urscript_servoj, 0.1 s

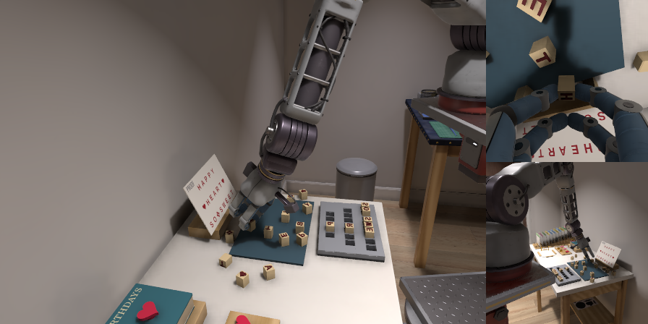R joints -27 61 95 -69 30 41, 803 182 57, 38 -32 -87, 65 76 0, 13, tips 19 -15 146, 18 15 146, -18 7 143, -18 -6 143. Torso joints 553. Base. Camera 800 862 491, 0 -92 -40, -100 3 -6
servoj([-0.4713, 1.0697, 1.6543, -1.2074, 0.5173, 0.7179])
rq_move(228)
set_thumb([0.019, -0.015, 0.146])
set_index([0.018, 0.015, 0.146])
set_middle([-0.018, 0.007, 0.143])
set_ring([-0.018, -0.006, 0.143])
set_torso([0.553])
set_base([0.000, 0.000, 0.0000])

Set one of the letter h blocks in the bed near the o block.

servoj([-0.4780, 1.0303, 1.6854, -1.1614, 0.5396, 0.7179])
rq_move(254)
set_thumb([0.019, -0.006, 0.143])
set_index([0.018, 0.002, 0.141])
set_middle([-0.018, 0.003, 0.141])
set_ring([-0.018, -0.002, 0.141])
set_base([0.000, 0.000, -0.0001])
